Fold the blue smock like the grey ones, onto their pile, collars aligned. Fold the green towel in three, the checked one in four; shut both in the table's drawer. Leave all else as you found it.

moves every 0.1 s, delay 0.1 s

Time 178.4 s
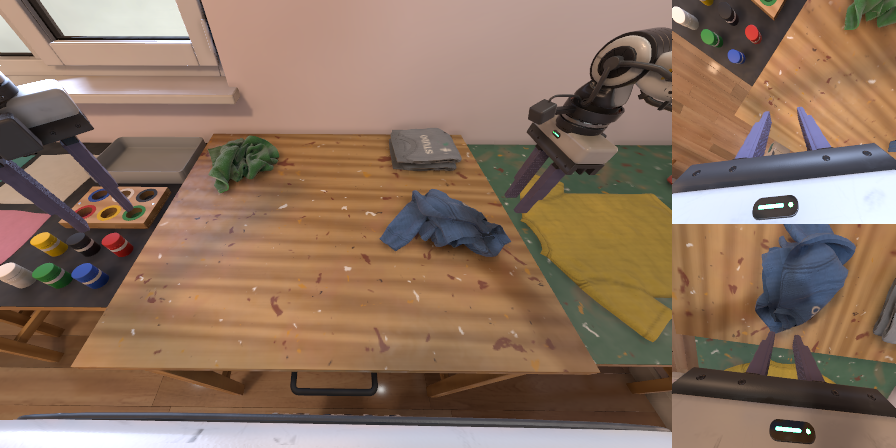C551 R595594342500600500500500600034e620525271 L409571312500600500571500570049e367529256

L512500503502499499500
L520501505504498498500
L526501507505497497497
L532502509506496495500
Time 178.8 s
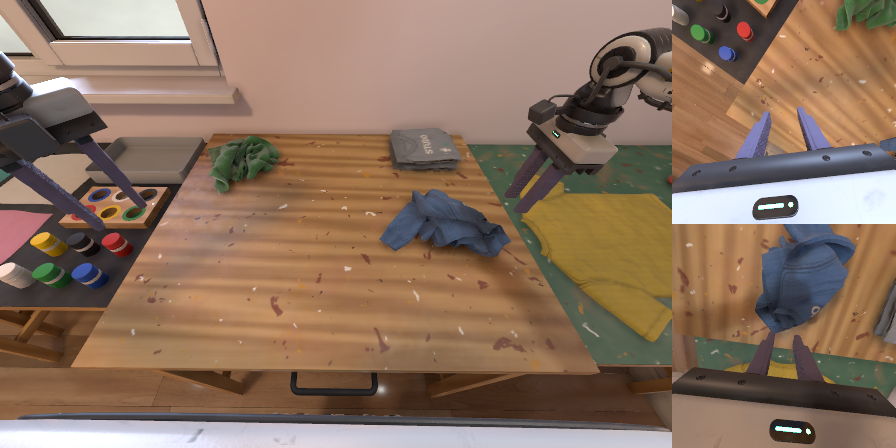C551 R595594342500600500500500600034e620525271 L415571314502600504569495572049e367529257

L538502510508496494500
L543502511509495494500
L546501512509495494500
L547502513510495494500e509499517
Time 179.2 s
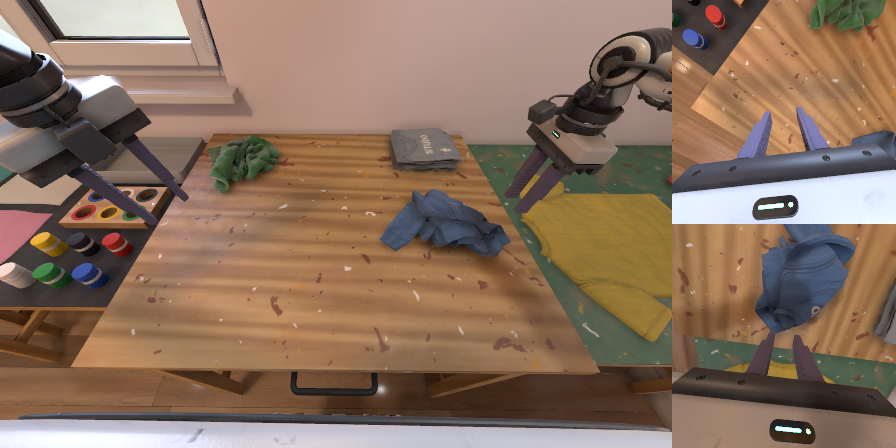C550 R595594342500600500500500600034e620525271 L432572319509598517563481575046e370530262

L547502513510494493496e511498518
L547502512509494493500e513498520
L547502513509495493500
L547502513510495493500
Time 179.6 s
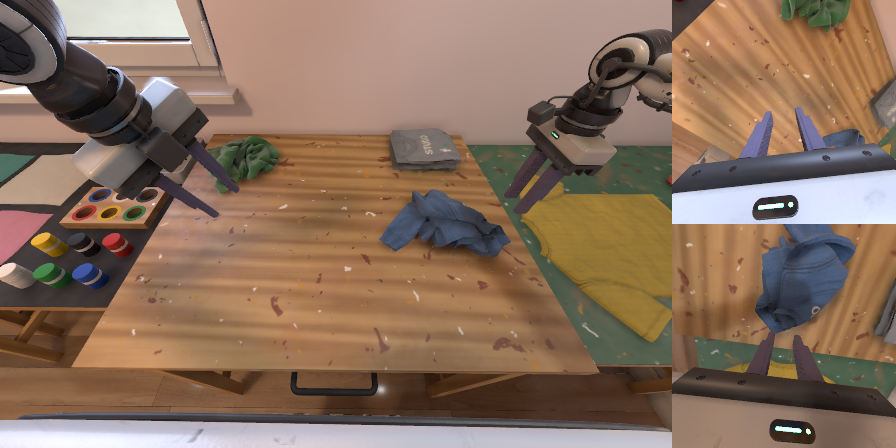C550 R595594342500600500500500600034e620525271 L453573324516594531554465576042e375529271

L547502511510495493500
L547504508510496494500
L546505506509497494497
L546506503509498494500
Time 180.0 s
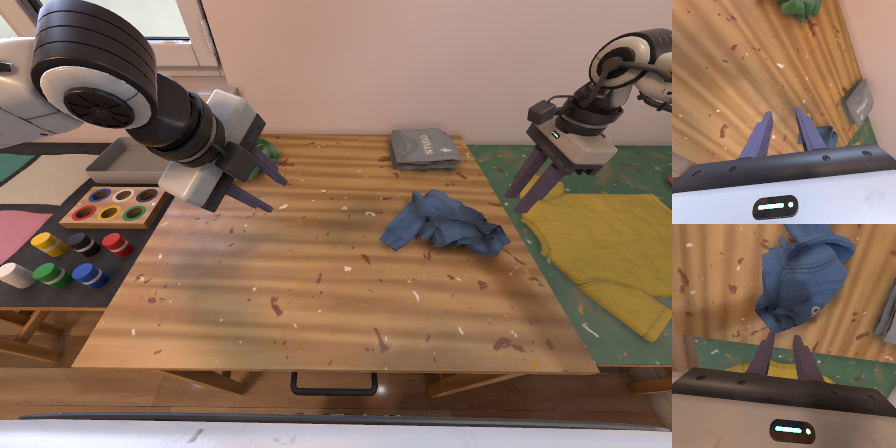C551 R595594342500600500500500600034e620525271 L476575329523585547544448573042e388531285

L546508500509498494500
L546508499509498494500
L546508500509499494500
L546508500509499494500e540510519
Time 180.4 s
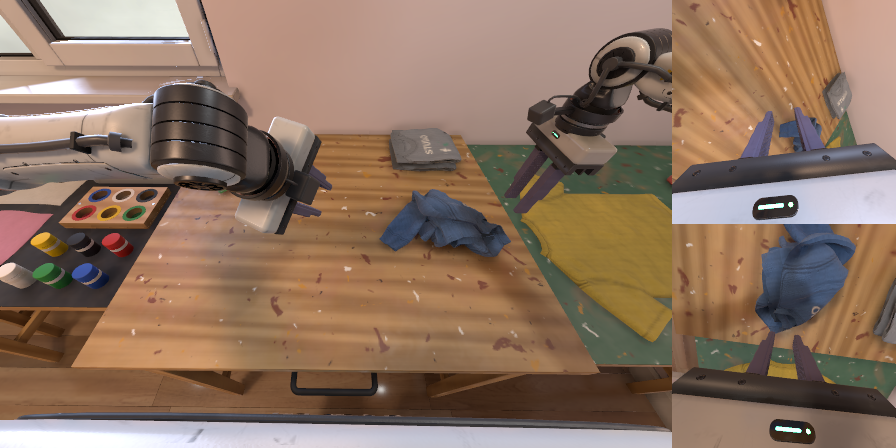C551 R595594342500600500500500600034e620525271 L494578329527577558538436567039e399534293

Re499501501 L546508499509499495500e542508516
L546507500509499495500
L546507499509499494500
L546509499509498494500
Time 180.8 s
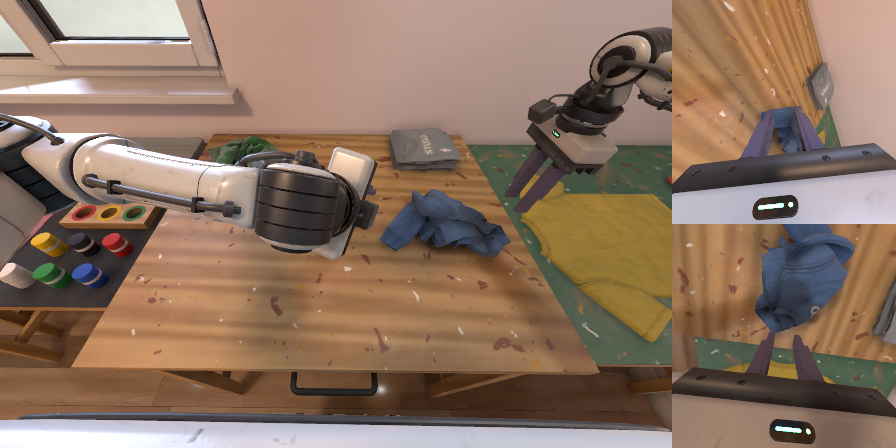C550 R595594342500600500500500600034e620525271 L514581329532566568531425558039e418539301

L546508500509498494500
L546508500509499495500
L545509500509499495500
L544511502507499496500
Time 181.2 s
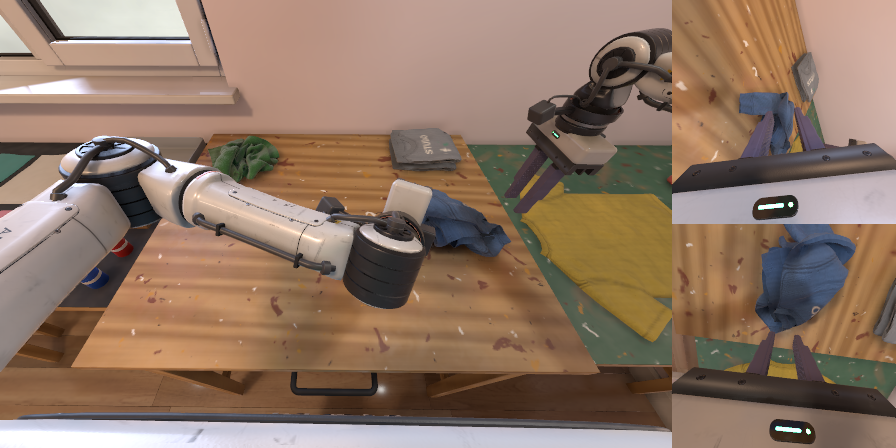C550 R595594342500600500500500600034e620525271 L535585329535553577523415548039e438546303

L542514505505500497500e537511493
L538517509e533508492
L534518510e528507492
L529516510
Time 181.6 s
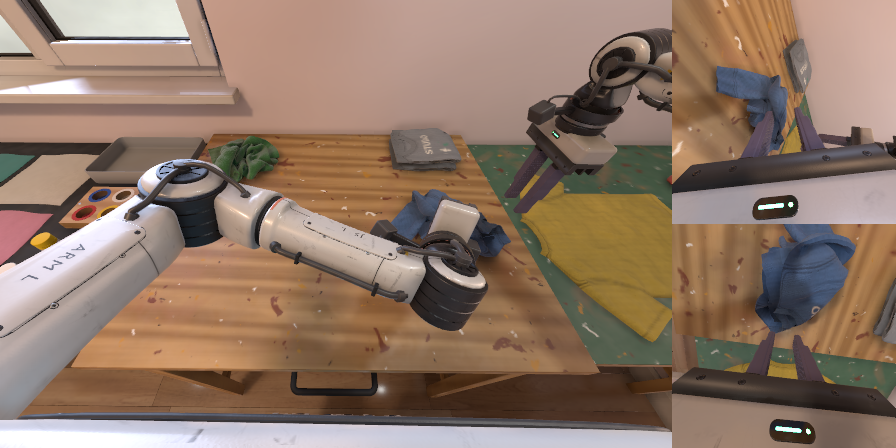C550 R595594342500600500500500600034e620525271 L555592332536547581520412543039e459551299

L523513508
L517510506
L511508505
L505504503
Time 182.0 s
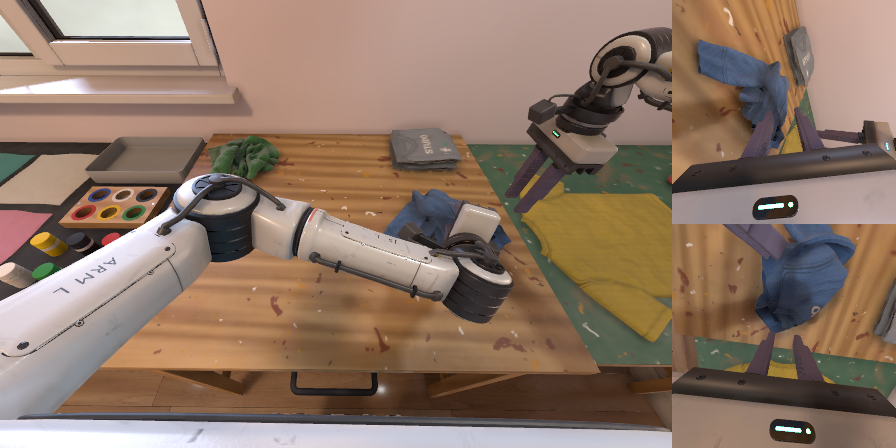C550 R595593342500600500500500600034e620525271 L562596334536547580520412543039e465553297

L502501501
hold
hold
L499503501500502499500
L499505502500503499500
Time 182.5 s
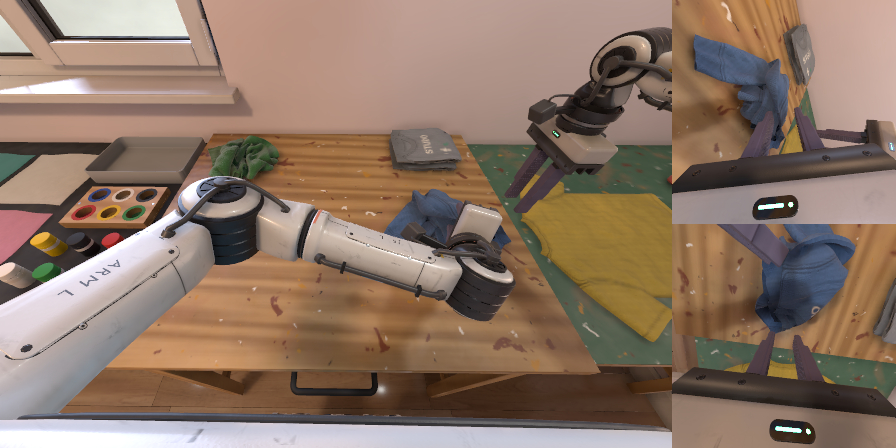C550 R595593342500600500500500600034e620525271 L563596335536547580520412543039e466554296

L499507504500505500500
L500509505500507500500
L501508507500506500500
L502506508
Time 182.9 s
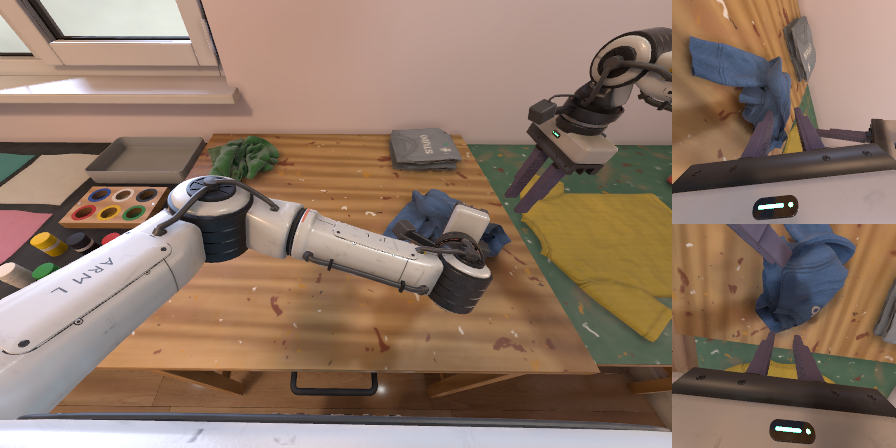C550 R595593342500600500500500600034e620525271 L563600337543547577523412541039e461555298

L504504509500501500500
L505504509
L505504510
L505504510
